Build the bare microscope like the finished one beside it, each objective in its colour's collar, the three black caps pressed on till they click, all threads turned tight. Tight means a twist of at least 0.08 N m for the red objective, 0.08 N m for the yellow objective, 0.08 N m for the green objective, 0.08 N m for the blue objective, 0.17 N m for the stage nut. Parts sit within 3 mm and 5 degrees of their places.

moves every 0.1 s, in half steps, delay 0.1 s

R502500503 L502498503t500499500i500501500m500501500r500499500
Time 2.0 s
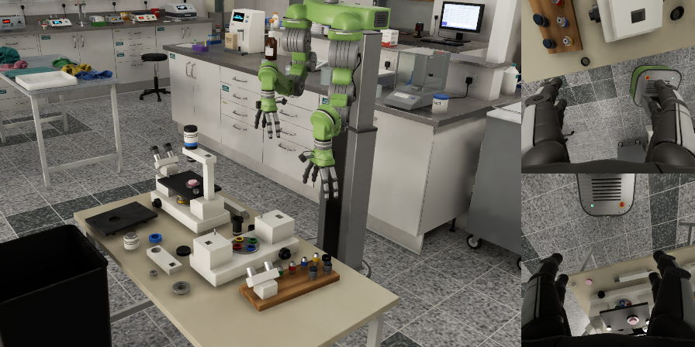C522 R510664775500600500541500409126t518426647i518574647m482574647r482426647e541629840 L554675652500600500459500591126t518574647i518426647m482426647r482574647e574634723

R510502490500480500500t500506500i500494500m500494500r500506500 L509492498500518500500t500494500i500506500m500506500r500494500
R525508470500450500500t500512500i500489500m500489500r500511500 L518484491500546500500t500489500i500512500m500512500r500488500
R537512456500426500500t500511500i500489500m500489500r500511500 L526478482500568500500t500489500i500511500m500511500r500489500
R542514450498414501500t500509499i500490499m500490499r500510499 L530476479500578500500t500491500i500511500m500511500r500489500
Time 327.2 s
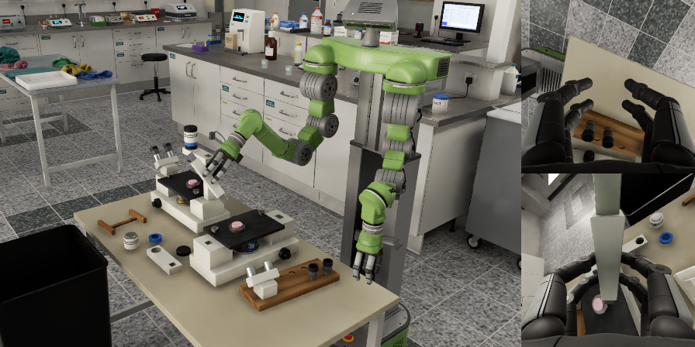C522 R458665643444563447470544585023t519481645i518520646m482520646r482481646e540668720 L583710572500600500447500415045t518531647i518470647m482469647r482530647e611667641

hold
hold
hold
hold
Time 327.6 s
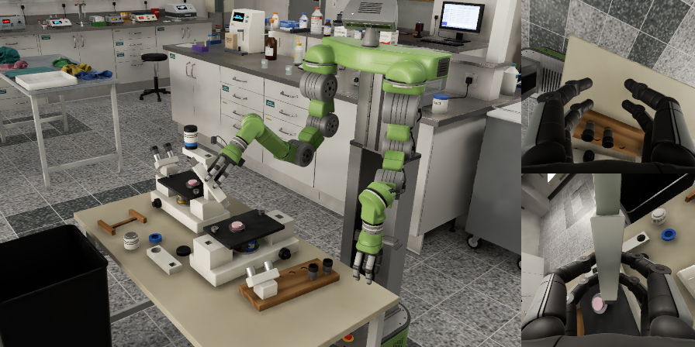C522 R459667642444563447470544584023t519481645i518520646m482520646r482481646e540669721 L583710572500600500447500415045t518531647i518470647m482469647r482530647e611667641

L502498504
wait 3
B503500500
L501498502 B512500500
B525500500
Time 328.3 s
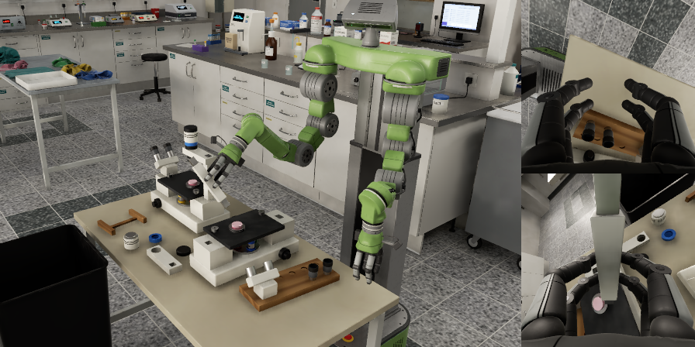C522 R459666642444563447470544584023t519481645i518520646m482520646r482481646e540669721 L583710572500600500447500415045t518531647i518470647m482469647r482530647e611667641

B537501501
B546501501
B551501501
B552500501
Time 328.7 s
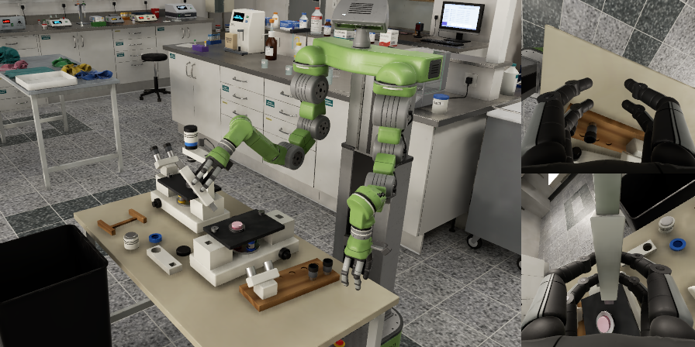C522 R447667631444563447469544584023t519481645i518520646m482520646r482481646e530669712 L571710562500600500448500415045t518531647i518470647m482469647r482530647e601667633

B548501501
B540501501
B529501501
B516500500
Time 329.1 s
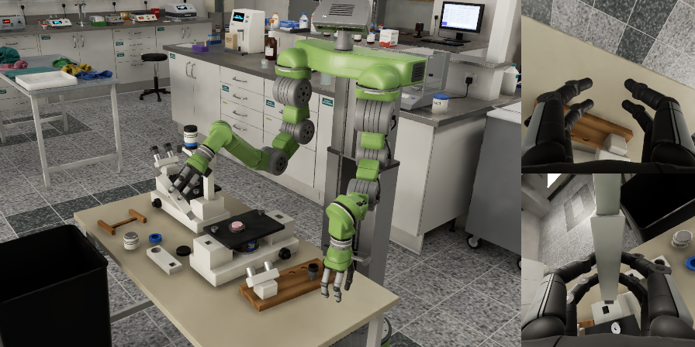C522 R431667619444564447469544584023t519481645i518520646m482520646r482481646e514669700 L556710550501600500448501415045t518531647i518470647m482469647r482531647e585667620

hold
hold
hold
hold
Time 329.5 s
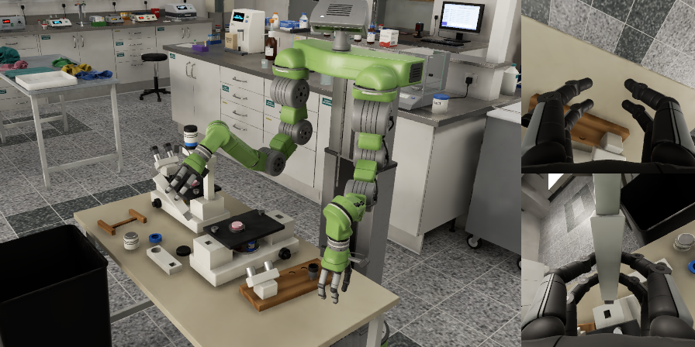C522 R431666618444563446469544584023t519481645i518520646m482520646r482481646e511669697 L555710549500600500448500415045t518531647i518470647m482469647r482531647e582667618

hold
hold
R501498502
hold
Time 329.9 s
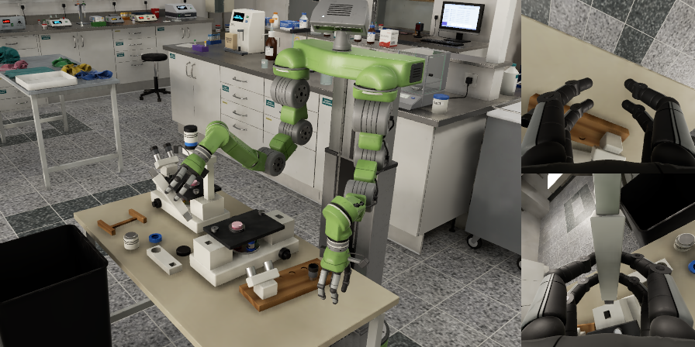C522 R430667617444563447469544584023t519481645i518520646m482520646r482481646e511669697 L554710548500600500448500415045t518531647i518470647m482469647r482531647e582667618

hold
R529500491501494517500
R555506480505488535500
R577512472508486547500
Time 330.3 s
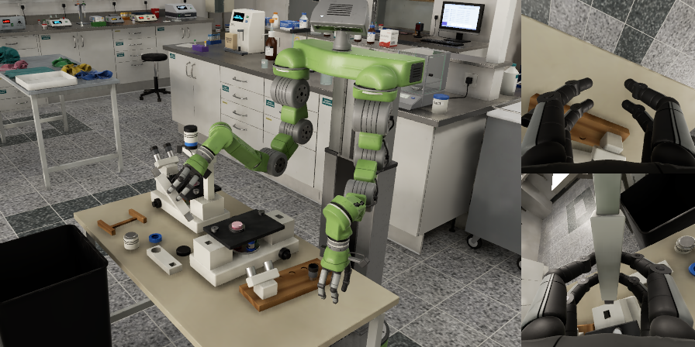C522 R433667616441560445464541584023t519481645i518520646m482520646r482481646e513670698 L554710549500600500448500415045t518531647i518470647m482469647r482531647e582667618

R585510469508484553500
R589518469511484554500 L501498502
R589520473511486554500
R581522479510490548500
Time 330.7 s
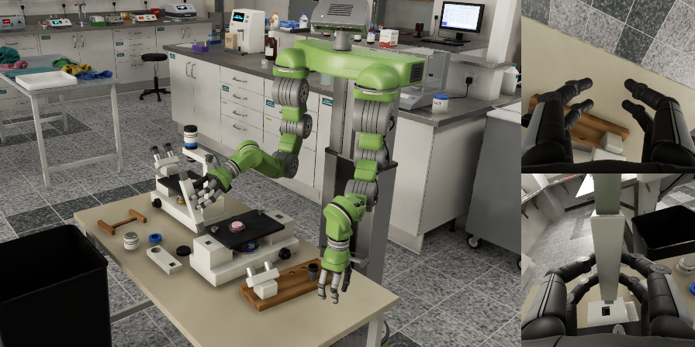C522 R450670610428539442444517581023t519481645i518520646m482520646r482481646e525677707 L554710549500600500448500415045t518531647i518470647m482469647r482531647e582667618

R566520486509492540500
R537512494506494524500
hold
R501498502
